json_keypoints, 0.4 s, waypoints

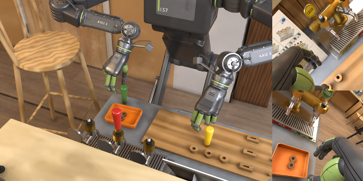R 390 -120 137, 1 -1 -100, 97 -23 1, 44, tips 15 17 125, 24 76 125, 6 77 126, -10 40 66, -21 39 60. L 469 238 157, 0 -1 -100, -97 22 0, 44, tips 15 -17 124, 23 -77 126, 6 -77 125, -10 -40 66, -22 -39 59. Base. Camera 1284 384 985, -69 -33 -65, -42 91 -2
{"right": {"points": [389.0, -119.0, 257.5, 358.6, -112.3, 137.2, 421.0, -127.1, 137.7], "thumb": [14.8, 17.0, 124.6], "index": [23.6, 75.8, 125.3], "middle": [6.2, 76.6, 125.6], "ring": [-9.9, 40.0, 66.1], "little": [-21.5, 38.8, 59.8]}, "left": {"points": [469.5, 239.4, 277.5, 437.9, 245.1, 157.5, 500.7, 230.7, 157.5], "thumb": [15.4, -17.1, 124.4], "index": [23.4, -76.6, 125.8], "middle": [6.1, -76.5, 125.2], "ring": [-10.1, -40.1, 65.7], "little": [-21.6, -38.7, 59.2]}, "base": [0.0, 0.0, 0.000]}

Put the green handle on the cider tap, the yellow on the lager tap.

{"right": {"points": [335.8, -121.9, 241.1, 303.9, -122.0, 121.0, 368.1, -122.8, 121.2], "thumb": [14.3, 17.3, 124.6], "index": [23.5, 75.8, 125.3], "middle": [6.2, 76.5, 125.6], "ring": [-10.0, 40.1, 65.4], "little": [-21.3, 38.7, 59.8]}, "left": {"points": [435.7, 267.0, 253.0, 403.2, 265.4, 133.2, 467.4, 265.3, 132.9], "thumb": [15.4, -17.0, 124.4], "index": [23.4, -76.4, 125.8], "middle": [6.6, -76.4, 125.2], "little": [-20.9, -38.9, 58.9]}}
